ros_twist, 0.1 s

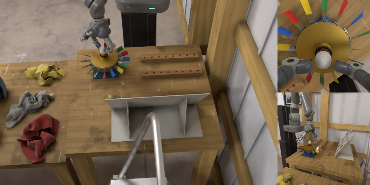R 401 -147 154, 1 -1 -100, -63 -78 0, 35, tips 0 -31 158, 30 123 159, 0 28 160, -30 125 157. Base. Camera 1544 160 1217, -63 -7 -77, -8 100 -3

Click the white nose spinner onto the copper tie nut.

twist: {linear: {x: 0.000, y: 0.000, z: 0.070}, angular: {x: 0.00, y: 0.00, z: 0.00}}
gripper: {position: 0.037}
thumb: {thumb_x: 0.000, thumb_y: -0.026, thumb_z: 0.000}
index: {index_x: 0.000, index_y: 0.000, index_z: 0.000}
middle: {middle_x: 0.000, middle_y: 0.032, middle_z: 0.007}
ring: {ring_x: 0.000, ring_y: 0.000, ring_z: 0.000}
cmd_vel: {linear: {x: 0.000, y: 0.000}, angular: {z: 0.00}}
